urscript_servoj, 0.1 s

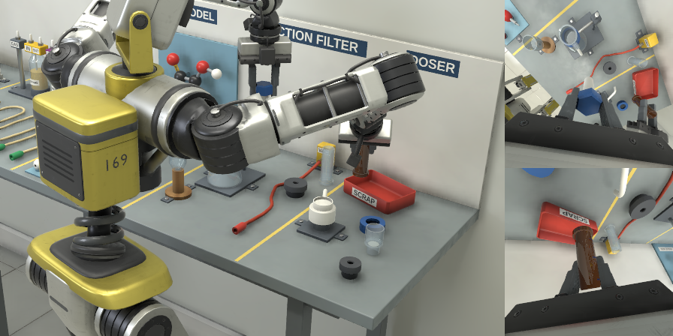R joints 111 32 -134 94 -104 16 40, 590 -103 152, 56 43 -71, -61 79 0, 29. L joints 122 23 -111 93 -61 82 -63, 440 71 273, 1 0 -100, 81 -59 1, 36. Torso joints 394. Base. Camera -757 -1086 884, 64 63 -43, 71 -70 3
servoj([1.9347, 0.5576, -2.3381, 1.6351, -1.8112, 0.2819, 0.6934]) # right
rq_move(188) # right
servoj([2.1264, 0.3940, -1.9323, 1.6237, -1.0670, 1.4284, -1.0965]) # left
rq_move(172) # left
set_torso([0.394])
set_base([0.000, 0.000, 0.0000])

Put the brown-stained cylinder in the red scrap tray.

servoj([1.7472, 0.4767, -2.1349, 1.4200, -2.0127, 0.4983, 0.9539]) # right
rq_move(255) # right
servoj([2.1292, 0.3959, -1.9306, 1.6239, -1.0645, 1.4310, -1.0974]) # left
rq_move(255) # left
set_torso([0.393])
set_base([0.000, 0.000, 0.0001])
